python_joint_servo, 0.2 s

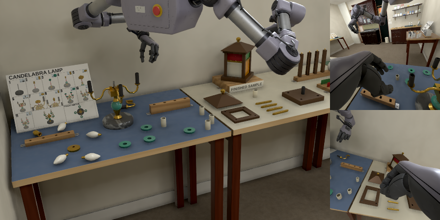R joints 4 47 129 83 -83 -6, 395 -256 376, -21 25 -94, 66 75 5, 0, tips 15 41 124, 21 51 125, 5 49 125, -12 41 60, -27 39 55. L joints -19 65 124 110 -84 -51, 220 303 293, -46 -14 -87, -8 99 -12, 39, tips 15 -20 125, 23 -74 126, 5 -74 126, -11 -40 66, -27 -38 60. Torso joints 710. Base. Camera -1178 -987 831, 70 59 -40, 63 -78 -5
right.servo_j([0.070, 0.826, 2.246, 1.444, -1.447, -0.104])
right.gripper.move(0.000)
right.move_thumb(0.015, 0.041, 0.124)
right.move_index(0.021, 0.051, 0.125)
right.move_middle(0.005, 0.049, 0.125)
right.move_ring(-0.012, 0.041, 0.060)
right.move_little(-0.027, 0.039, 0.055)
left.servo_j([-0.337, 1.128, 2.168, 1.921, -1.460, -0.895])
left.gripper.move(0.039)
left.move_thumb(0.015, -0.020, 0.125)
left.move_index(0.023, -0.074, 0.126)
left.move_middle(0.005, -0.074, 0.126)
left.move_ring(-0.011, -0.040, 0.066)
left.move_little(-0.027, -0.038, 0.060)
torso.move(0.710)
base.move(0.000, 0.000, 0.000)

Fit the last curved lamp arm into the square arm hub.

right.servo_j([0.068, 0.826, 2.248, 1.444, -1.446, -0.103])
right.move_thumb(0.015, 0.044, 0.123)
right.move_index(0.021, 0.049, 0.124)
right.move_middle(0.005, 0.049, 0.124)
right.move_ring(-0.011, 0.041, 0.060)
left.servo_j([-0.422, 1.179, 2.178, 1.910, -1.418, -1.042])
left.move_ring(-0.012, -0.041, 0.065)
left.move_little(-0.027, -0.037, 0.059)
